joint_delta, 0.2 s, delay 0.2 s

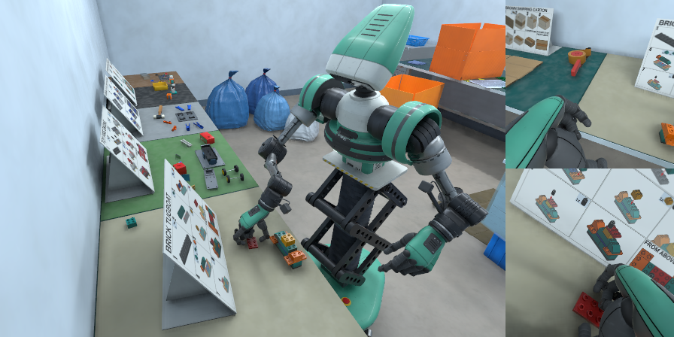R joints 51 10 -61 89 8 -87 78, 544 41 2, 4 13 -99, 96 -29 0, 30, tips 16 16 107, 16 78 107, 6 44 74, -10 40 66, -22 39 60. L joints -17 29 53 132 70 -80 29, 372 398 154, 26 -55 -80, -91 -42 0, 33, tips 15 -14 125, 15 -80 125, 7 -44 74, -10 -40 66, -21 -40 59. Torso joints 232. Base. Camera 955 679 754, -46 -72 -51, -84 54 0

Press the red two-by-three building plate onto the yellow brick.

R496499498490496511501501t500500500i500500500m500500500r500500500l500500500 L501501499499499500500499t500500500i500500500m500500500r500500500l500500499 B500500500
